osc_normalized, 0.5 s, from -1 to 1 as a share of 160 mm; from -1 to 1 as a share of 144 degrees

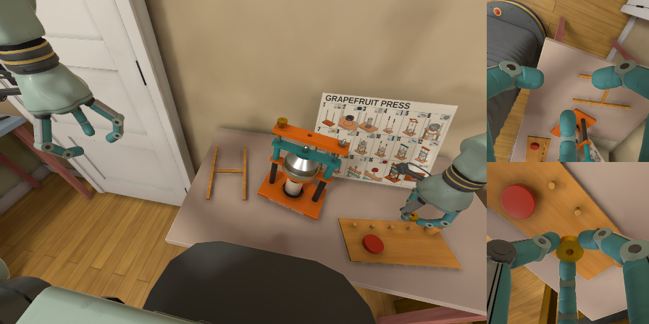R 435 -378 123, 0 0 -100, 40 -92 0, 22, tips 0 -17 146, 17 10 146, -18 10 146. L 333 370 339, 1 0 -100, 64 77 0, 50, tips 0 33 133, 28 -16 134, -28 -16 134. Base. Camera 103 16 600, 67 14 -73, 20 -98 0

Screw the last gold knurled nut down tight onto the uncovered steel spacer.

[0.116, 0.568, 0.586, -0.001, -0.001, 0.211, 0.89, 0.000, 0.000, 0.000, 0.000, 0.000, 0.000, 0.000, 0.000, 0.000, -0.001, 0.003, -0.001, 0.000, 0.000, 0.000, 0.30, 0.000, 0.000, 0.000, 0.000, 0.000, 0.000, 0.000, 0.000, 0.000, 0.000, 0.000, 0.000]
